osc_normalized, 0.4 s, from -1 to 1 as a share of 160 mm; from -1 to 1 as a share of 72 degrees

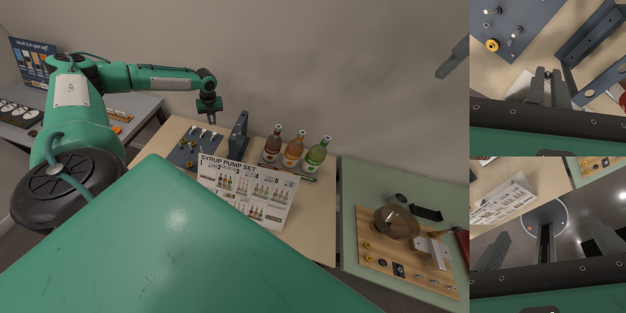R 485 -125 710, 0 0 -100, 0 -100 0, 110. L 548 481 269, 1 -1 -100, 72 -69 2, 10. Base. Head 35 54. Camera 114 44 832, 47 33 -82, 57 -82 0

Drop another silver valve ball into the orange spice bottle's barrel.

[0.000, 0.000, 0.000, 0.000, 0.000, 0.000, -1.00, 0.223, -0.522, 0.332, 0.000, 0.000, 0.000, 1.00, 0.000, 0.000, 0.000, 0.000, 0.000]
